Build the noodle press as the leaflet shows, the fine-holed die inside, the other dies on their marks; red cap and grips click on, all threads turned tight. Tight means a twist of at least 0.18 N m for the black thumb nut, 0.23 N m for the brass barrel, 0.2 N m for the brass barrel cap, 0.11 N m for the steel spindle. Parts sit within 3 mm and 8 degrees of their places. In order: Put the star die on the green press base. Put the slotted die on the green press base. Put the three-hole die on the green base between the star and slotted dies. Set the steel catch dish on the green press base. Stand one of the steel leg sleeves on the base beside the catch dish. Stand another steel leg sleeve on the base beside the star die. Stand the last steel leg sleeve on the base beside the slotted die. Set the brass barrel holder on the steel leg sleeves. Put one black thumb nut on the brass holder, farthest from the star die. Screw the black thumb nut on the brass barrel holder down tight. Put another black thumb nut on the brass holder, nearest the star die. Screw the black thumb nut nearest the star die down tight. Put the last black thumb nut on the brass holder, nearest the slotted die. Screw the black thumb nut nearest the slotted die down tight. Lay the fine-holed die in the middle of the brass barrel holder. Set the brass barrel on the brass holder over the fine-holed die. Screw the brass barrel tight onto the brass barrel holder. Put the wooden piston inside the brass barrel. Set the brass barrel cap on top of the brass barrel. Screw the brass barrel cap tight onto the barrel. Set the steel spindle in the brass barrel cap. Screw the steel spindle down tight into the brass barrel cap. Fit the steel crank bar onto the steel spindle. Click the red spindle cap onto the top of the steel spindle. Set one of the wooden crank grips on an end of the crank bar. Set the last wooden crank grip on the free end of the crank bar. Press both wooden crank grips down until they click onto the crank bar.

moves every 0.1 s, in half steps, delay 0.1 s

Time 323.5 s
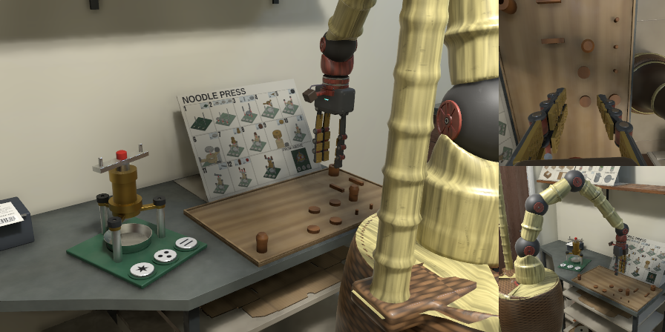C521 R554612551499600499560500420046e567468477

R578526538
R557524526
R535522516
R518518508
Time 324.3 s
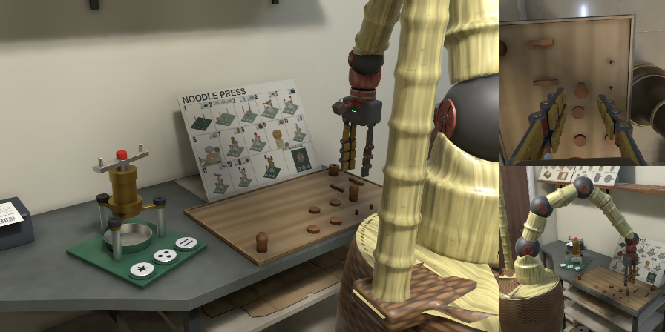C521 R571620559500600500560500420046e576476486

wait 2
R497496497
hold
R497496497
hold
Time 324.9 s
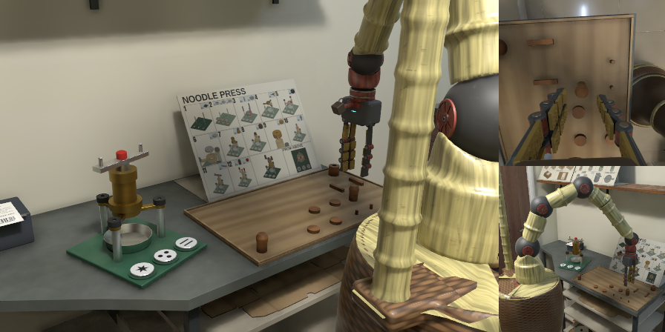C521 R570620559500600500560500420046e576476486

hold
R501520498
R501542498502498501500
R499556496
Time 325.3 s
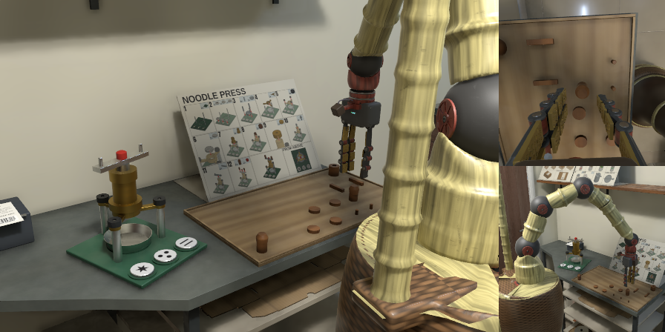C521 R570623559500600500560500420046e576476487

R499550497
R499538496
R501522498
R501508498
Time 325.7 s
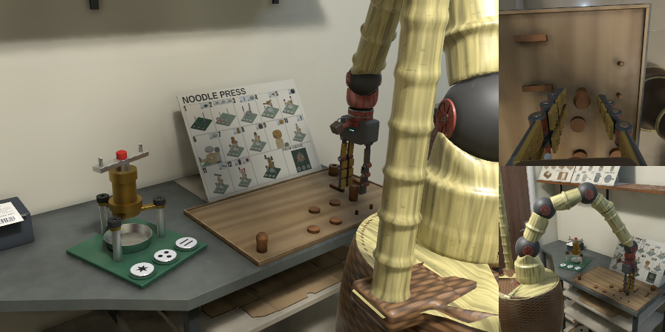C521 R570633559500600500560500420046e575483492

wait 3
R499496497500500500460
R499496497500500500460
R499496497500500500460
hold
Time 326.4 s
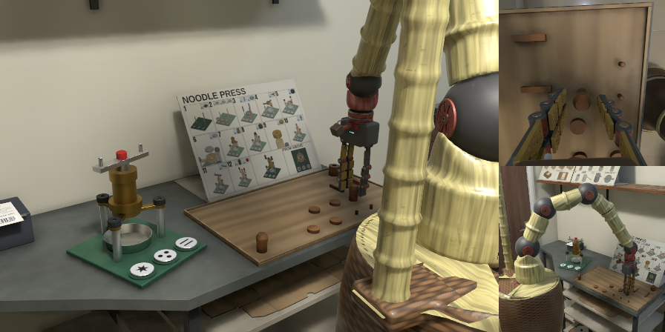C521 R570634559500600500560500420046e575484492

R501496498500500500460
R501496498500500500462
hold
hold
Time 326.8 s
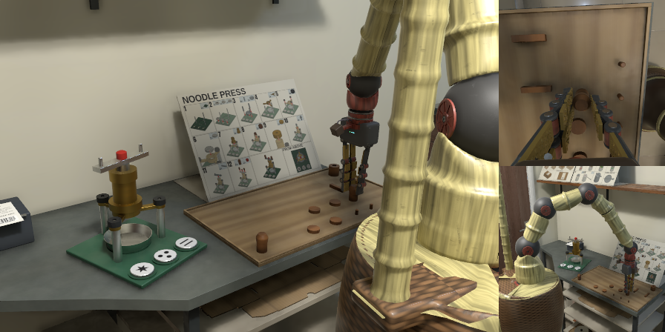C521 R570634559500600500560500420026e575484492

hold
hold
hold
hold
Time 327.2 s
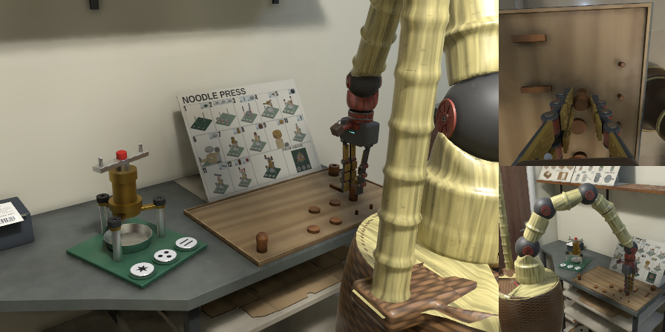C521 R570634559500600500560500420025e575484492

R477482481
R450464461
R423444442503498499500
R407434427500496500500
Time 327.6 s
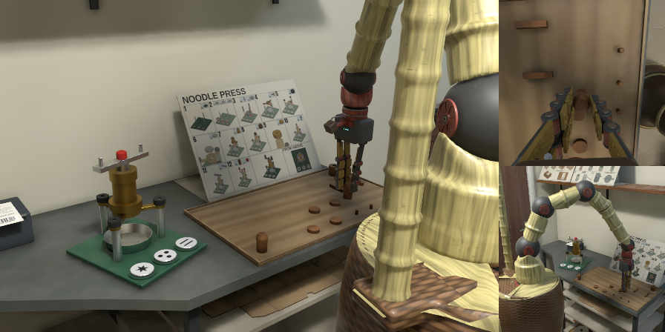C521 R564629555500600501560501420025e573480489

R400428421
R398428422497496501500
R398428422
R398430422497496501500
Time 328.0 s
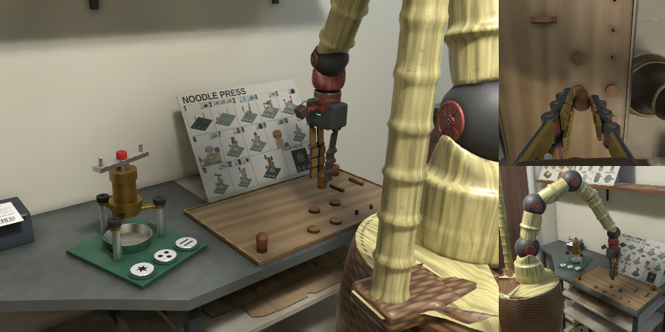C521 R543615539500600502563501422025e564468474

R400430423
R399430425497496501500
R396430426
R395430425497496501500
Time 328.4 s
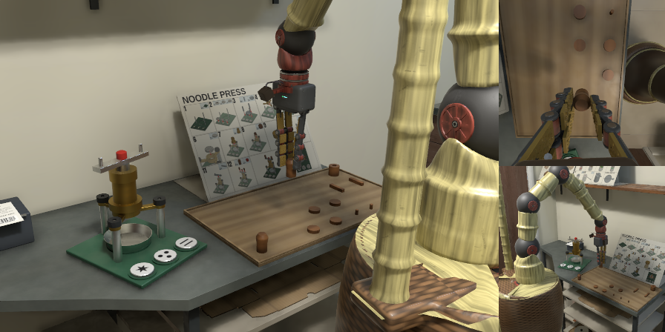C521 R522602524500600502564501424025e557459459

R394434427
R391434429499496504500
R391438430
R388438432497496501500
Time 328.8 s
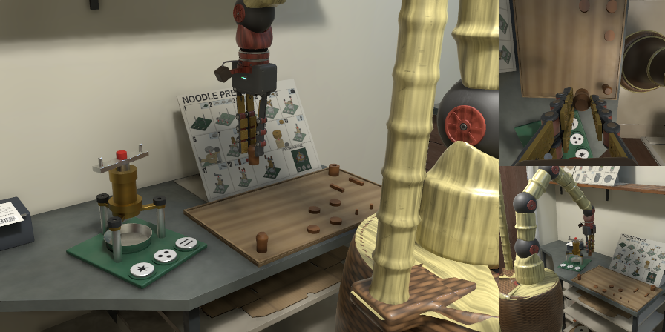C521 R499589509500600502566501425025e553454447

R382442436
R379448439497496501500
R376454442
R373460445499496502500
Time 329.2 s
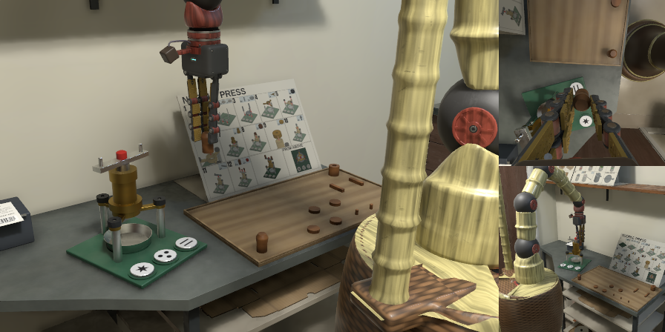C521 R475578496500600501568501427025e546453441

R367472456499496502500
R364484466
R369494474497498501500
R382498480499496504500
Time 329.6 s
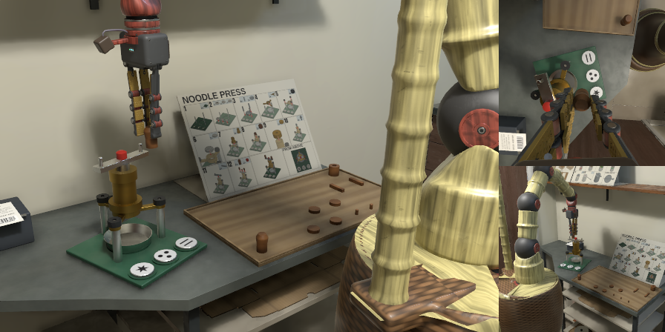C521 R447573487501600501569500428025e532457440

R402502483
R422502486
R453508490
R474512495
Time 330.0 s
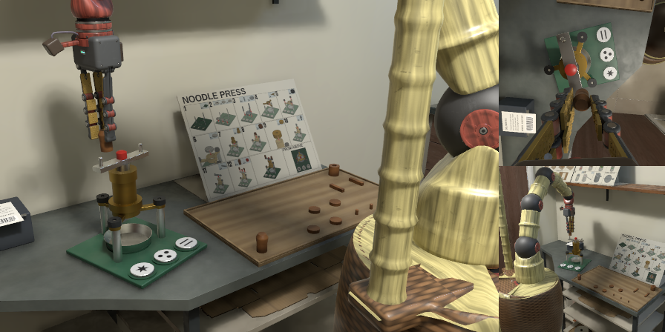C521 R428574484500600501571501429025e518465442

R492508499
hold
hold
hold
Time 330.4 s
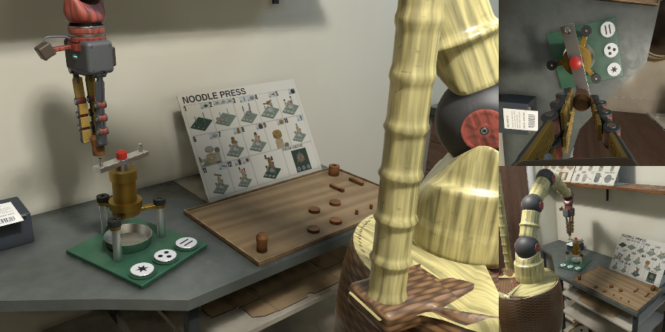C521 R425576484499600501571501429025e515468442

R503498499
hold
R504498499
R506496500
R506496500
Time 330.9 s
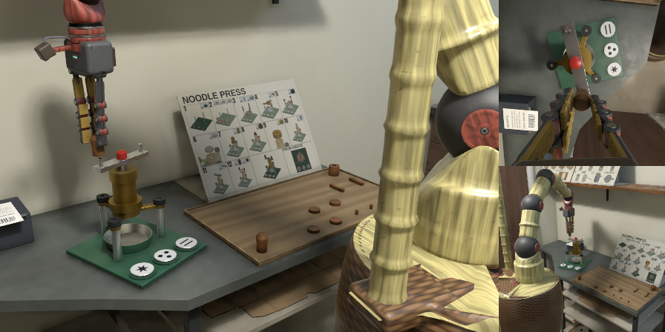C521 R425576484499600501571501429025e515468442

hold
hold
R503500497
R503502497502500501500
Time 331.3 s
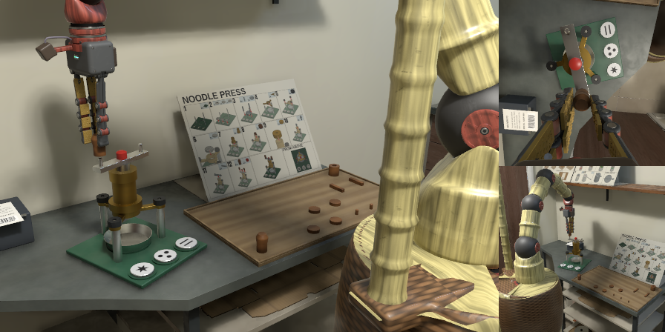C521 R426576484499600501571501429025e515468442

R505504498
R505504498
R505508498
R503510499
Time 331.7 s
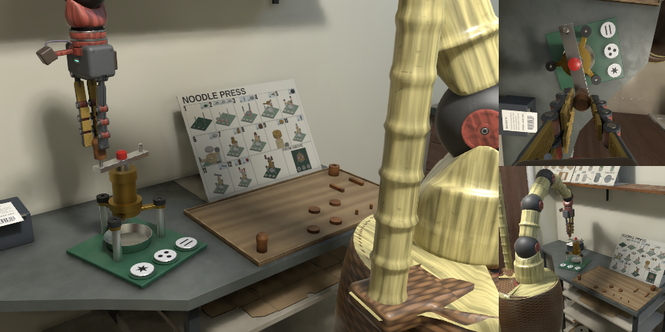C521 R426578484499600501571502429025e515468442

R503508499
hold
hold
hold
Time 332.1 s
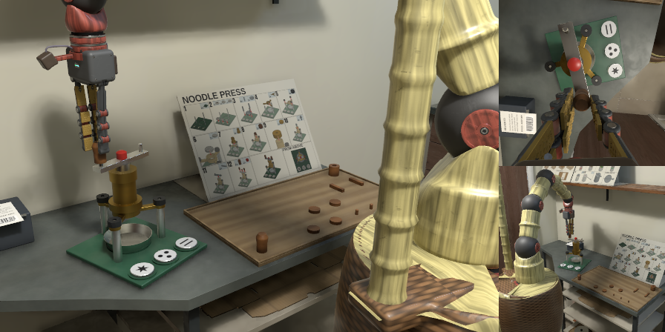C521 R426580484499600501571502429025e515469442

hold
hold
R504494499
hold
hold
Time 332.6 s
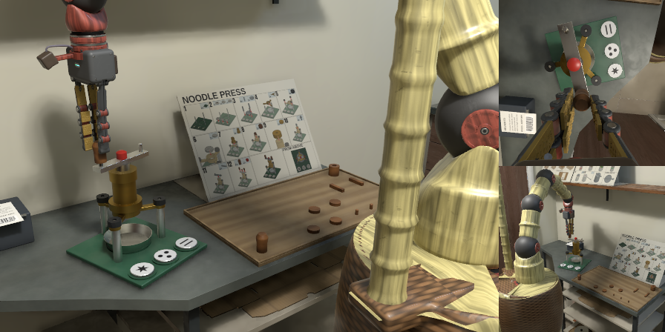C521 R426580484499600501571502429025e515468442

hold
R503508499
R503516499
R504514499
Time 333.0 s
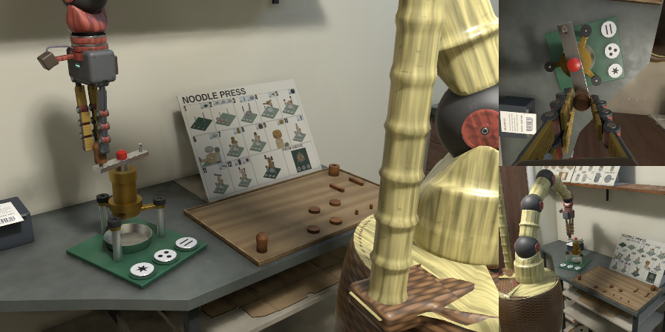C521 R426581484499600501571502429025e515469442

hold
hold
R504498499500500500521
hold
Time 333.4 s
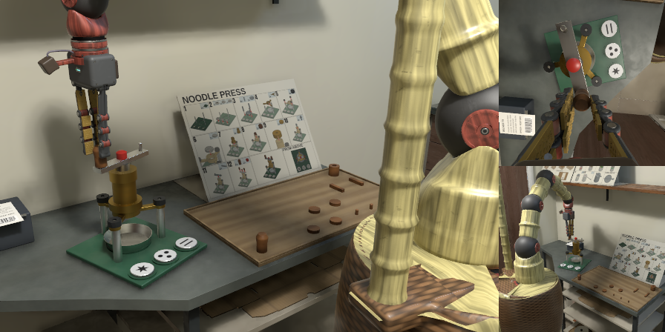C521 R426582484498600501571502429025e514469443

hold
hold
hold
hold
